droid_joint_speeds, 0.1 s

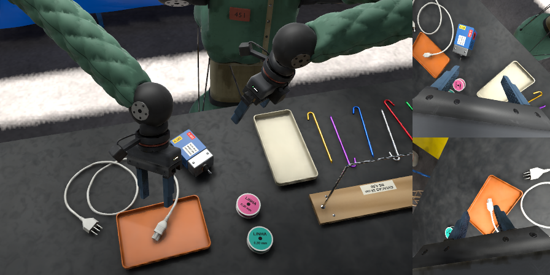R joints -39 137 40 116 -95 51 100, 792 -256 140, 54 -1 -84, -44 -86 -28, 55. L joints 126 33 -107 122 -60 59 -57, 582 -42 178, 2 -33 -94, -68 69 -26, 95. Torso joints 462. Camera 1150 -139 883, -57 -1 -82, -1 100 -1

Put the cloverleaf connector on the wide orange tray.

done
